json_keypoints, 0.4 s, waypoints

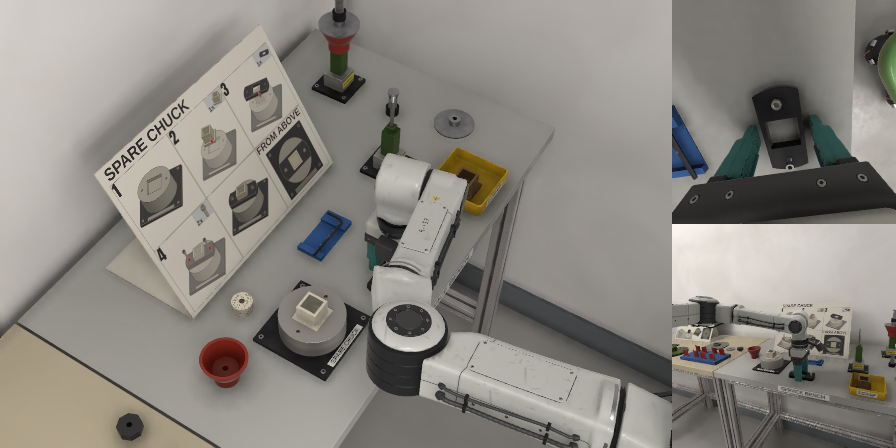R 690 -466 13, 0 0 -100, -88 48 0, 64. Base. Camera 725 520 1320, 4 -64 -77, -100 -7 0
{"arm": {"points": [690.7, -465.5, 132.7, 727.5, -485.6, 12.6, 653.5, -445.5, 12.8]}, "base": [0.0, 0.0, 0.000]}

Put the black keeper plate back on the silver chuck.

{"arm": {"points": [691.0, -465.7, 132.7, 709.2, -475.7, 12.7, 672.3, -455.7, 12.8]}, "base": [-0.1, 0.1, 0.000]}
